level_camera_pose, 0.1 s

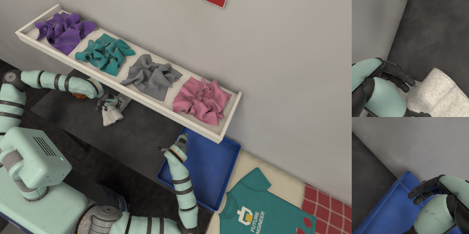R 121 870 296, 3 100 8, 46 -9 88, 68, tips 12 -1 105, 18 79 105, 3 79 105. L -236 896 489, -24 96 -13, -83 -27 -48, 45, tips 13 -10 105, 18 -68 105, 3 -68 105. Base. Camera 1776, 10 89 45, 99 -12 0
R530717324503600508546491588068t500500500i500500500m500500500 L441724372476596487417473452045t500500500i500500500m500500500 B500500500

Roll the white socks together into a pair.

R530717324504600508546491588068 L439723371486599492414484452051t500502500i500499500m500498500
